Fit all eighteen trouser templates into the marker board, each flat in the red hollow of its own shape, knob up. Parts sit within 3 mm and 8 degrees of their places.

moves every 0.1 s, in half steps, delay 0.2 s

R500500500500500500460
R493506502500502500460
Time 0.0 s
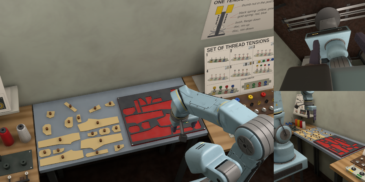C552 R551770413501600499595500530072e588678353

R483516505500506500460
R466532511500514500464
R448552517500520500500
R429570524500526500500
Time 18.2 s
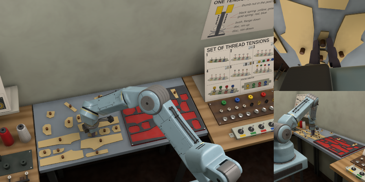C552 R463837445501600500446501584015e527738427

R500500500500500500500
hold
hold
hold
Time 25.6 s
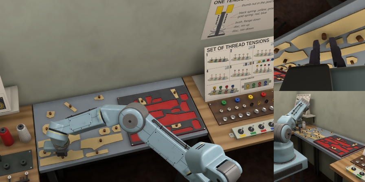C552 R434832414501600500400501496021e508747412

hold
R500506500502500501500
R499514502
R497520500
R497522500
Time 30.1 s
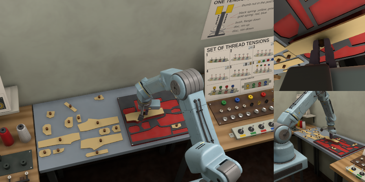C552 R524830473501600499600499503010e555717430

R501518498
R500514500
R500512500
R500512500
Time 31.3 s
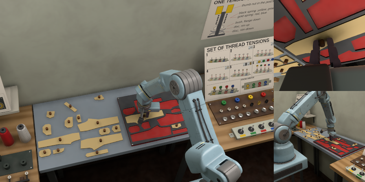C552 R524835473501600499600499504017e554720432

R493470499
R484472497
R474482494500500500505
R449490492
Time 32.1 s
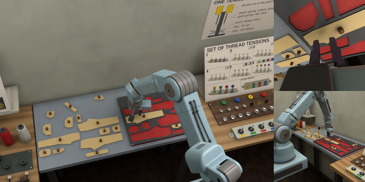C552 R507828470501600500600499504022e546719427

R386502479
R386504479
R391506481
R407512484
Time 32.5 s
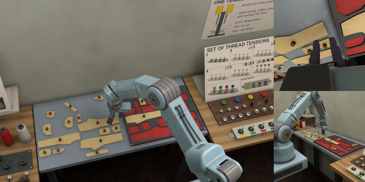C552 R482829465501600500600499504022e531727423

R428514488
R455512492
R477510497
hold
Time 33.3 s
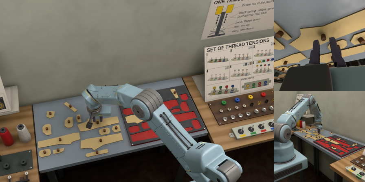C552 R465832462501600499600499504022e520738421

R500508500
R502516501
R503520500
R503520500500500500494
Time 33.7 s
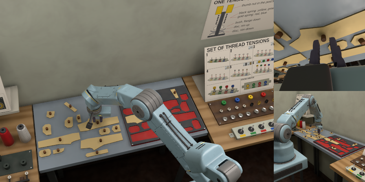C552 R465834462501600499600499504022e520739421

R503514500
R503506500
hold
hold
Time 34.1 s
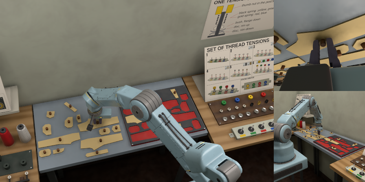C552 R466837462501600499600499504016e520740422

R500500500500500500485
hold
hold
hold
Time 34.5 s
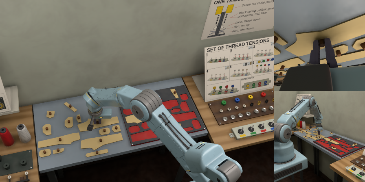C552 R466837462501600499600499504011e520740422

hold
hold
R500482500
R502462501
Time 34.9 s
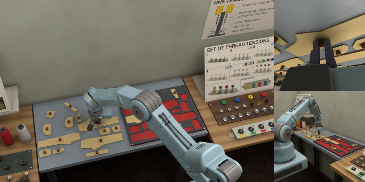C552 R466837462501600499600499504010e520740422

R514454501
R532462502
R559472507e546452507
R588484509
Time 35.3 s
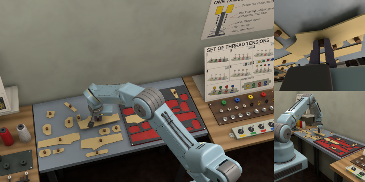C552 R469829463501600500600499504010e523733421

R615494511
R629498512
R635498512
R636500513
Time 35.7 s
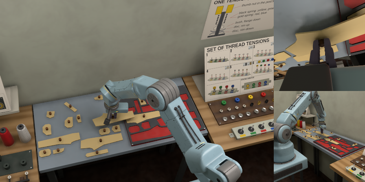C552 R492827465501600500600499504010e538721424

R636500513
R638500514
R636500513
R638500511
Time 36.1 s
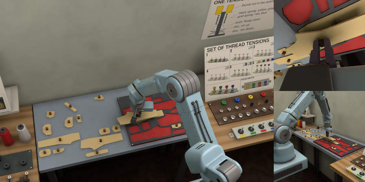C552 R522826468500600499600500504010e555713426

R635502512
R632506512e584490511
R612510511e572498512
R586514508e554504510
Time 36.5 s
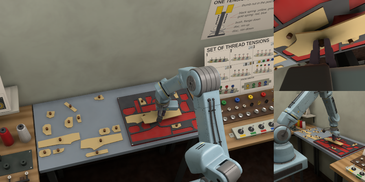C552 R551827471500600499600500504010e573709429

R556512504501502498500e532506508
R530508504
R512504502
hold
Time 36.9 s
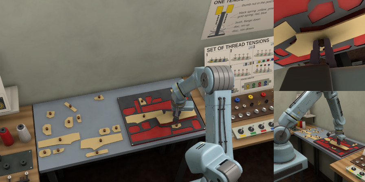C552 R565829472501600500600499503010e581710430

hold
hold
R499508502
R497516500
R498518499
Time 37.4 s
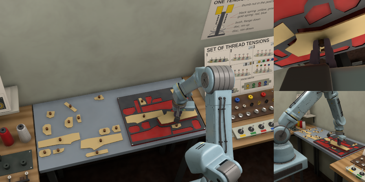C552 R565830472501600500600499503010e581711431

R501514498
R500512500
R499510502
hold
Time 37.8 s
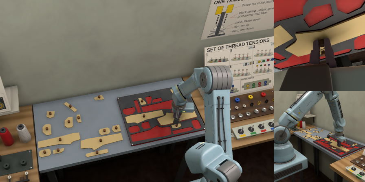C552 R565833472501600500600499503010e580713433

R500502500
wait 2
R500502500500500500510
R500502500500500500506
hold
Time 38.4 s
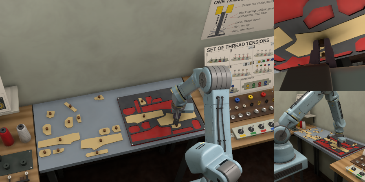C552 R565834472501600499600499503010e580713433

hold
hold
hold
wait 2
R500490500
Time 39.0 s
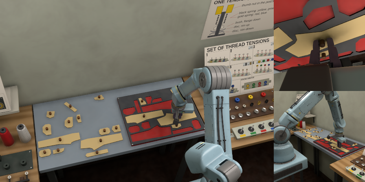C552 R565835472501600499600499503017e580713433

R498474499
R490470497
R478478495500502500500
R457488493500506500505
R432492489500510500500
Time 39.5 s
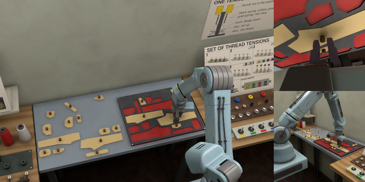C552 R563830472501600500600499503017e579710430

R409494482500514500500
R391498479500516500500
R381500475500518500500
R376500474500518500500
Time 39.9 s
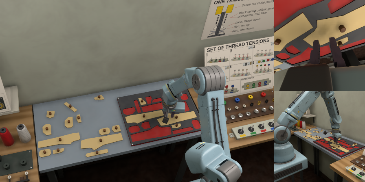C552 R547828469501600500600499494022e566710427

R376500474500518500500
R378500476499516502500
R381502475499516502500
R378504476500518500500
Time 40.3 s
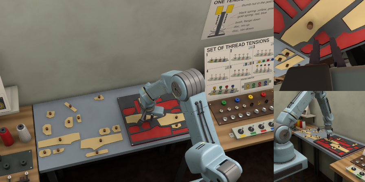C552 R521828463501600500598499481022e548713423

R390510477500516500500
R411514482500512500500e448530488
R438514488502508501500
R462510493502506501500
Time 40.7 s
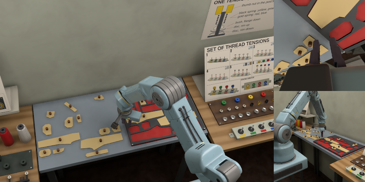C552 R496830458501600499595499469022e533719418

R483506496
hold
hold
hold
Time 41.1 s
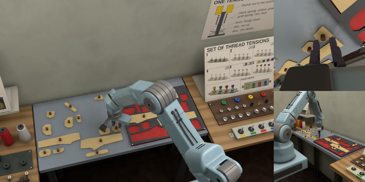C552 R489832456501600500594499465022e529722417

R502508501
R502518501
R500522500
R501518498500500500494
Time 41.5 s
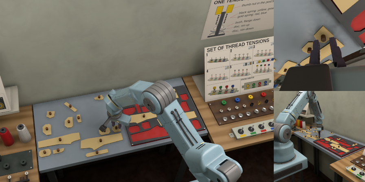C552 R489834456501600500594499466022e529723418

R504512498
R504508498
hold
R500502500
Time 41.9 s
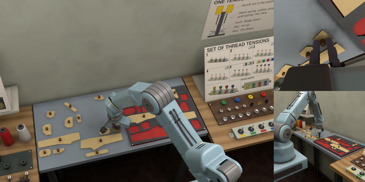C552 R490837456501600500594499466016e529724419

R500500500500500500484
hold
hold
hold
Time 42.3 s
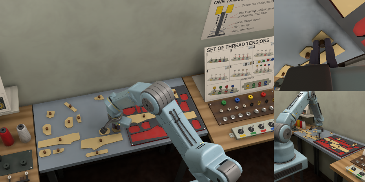C552 R490837456501600500594499466011e528724419

hold
hold
R500480500
R502462501
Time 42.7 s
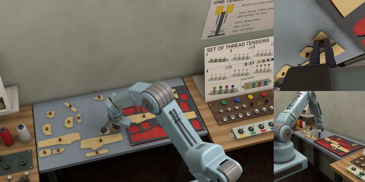C552 R490837456501600500594499466010e528724419

R511456506500494500500
R524462515500486500500
R548474526500476500500
R572484538500466500500
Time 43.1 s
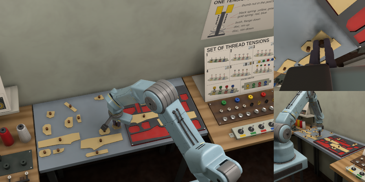C552 R492829458501600500595499470010e533719418

R591494550500456500500
R603498558500450500500
R609500560500446500500
R608500557500446500500
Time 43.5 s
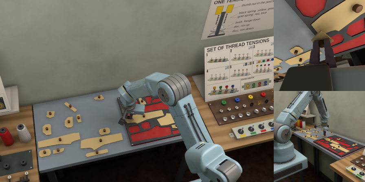C552 R510826468500600500600500501010e547716425

R608500557500446500500
R607500559500446500500
R609500560501446498500
R611500560501446498500e593518529
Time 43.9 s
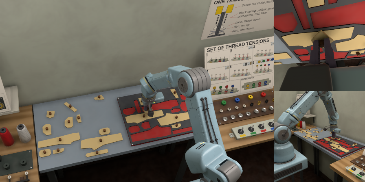C552 R534826481500600499591500541010e566717434

R609500560500446500500
R607502559500446500500
R605504557500448500500
R604506556500448500500
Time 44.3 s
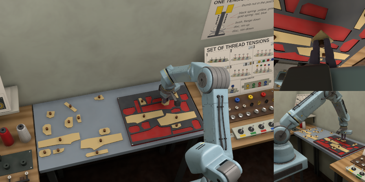C552 R557827494500600499567500574010e585721439

R587510548500456500500
R569514535500466500500
R544514522500478500500
R523510513500488500500
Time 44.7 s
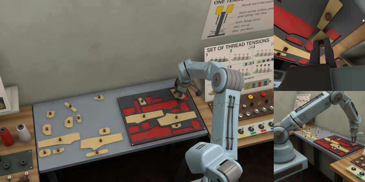C552 R576829504500600499539501592010e599728443

hold
R502500501
hold
R500500500
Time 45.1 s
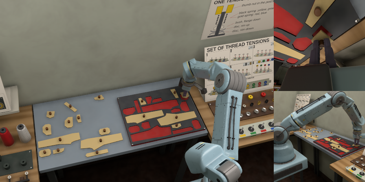C552 R579830506500600499534501594010e601730444

R500502500
R500510500
R500516500
R499518502
R500514500
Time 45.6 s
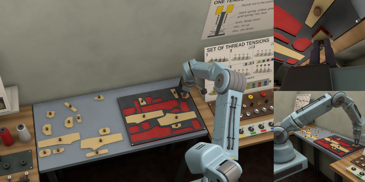C552 R579832506500600499534501594010e601731445

R500512500
R500510500
R500506500
R500502500
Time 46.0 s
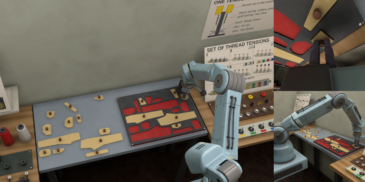C552 R579835506500600499534501594010e601733446

hold
hold
R500500500500498500510
R500500500500498500506
hold
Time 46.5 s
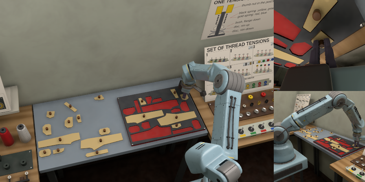C552 R579835506500600499534501594012e601733446

hold
R500492500
R500476497
R492468494
R482476488
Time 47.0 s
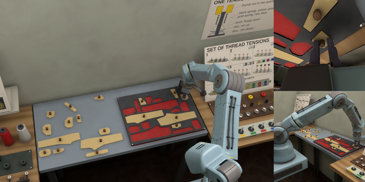C552 R579834506500600499533501594016e601732445

R462486480500500500505
R441490468500498500500
R419494457500496500500
R401498448500496500500
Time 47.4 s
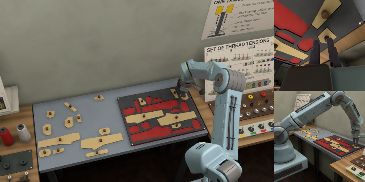C552 R573829502500600499533501594020e597727443

R392500443500496500500e441478491
R389500440500496500500e439482489
R390500439500496500500
R389500440500496500500
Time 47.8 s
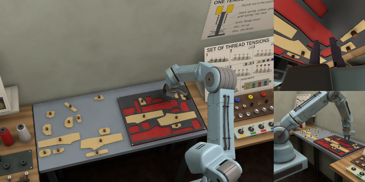C552 R552828491500600499530501595021e584722440

R387500439500496500500
R390500442500496500500
R390500439
R391500440500496500500
